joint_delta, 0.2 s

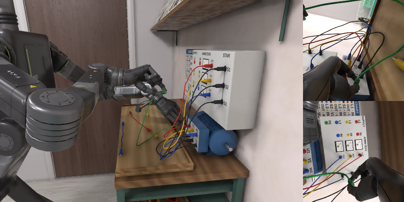R joints 66 36 -78 125 -12 -92 34, 519 -133 272, 71 -50 -50, 70 53 48, 1, tips 14 35 124, 17 58 125, 7 45 63, -10 43 56, -22 42 51. L joints 44 17 -43 73 71 -39 -80, 620 11 82, 66 -20 -73, 0 97 -26, 1, tips 14 -35 124, 16 -58 126, 7 -45 66, -10 -42 58, -22 -41 53. Torso joints 368. Base. Camera 415 -754 418, 11 96 -28, 99 -11 -1

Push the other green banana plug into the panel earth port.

R500500500500500500500499t501511497i501490496m500500500r500500500l501499500 L500499499499492503508499t501493498i501506498m500500500r500500500l500499500 B500500500
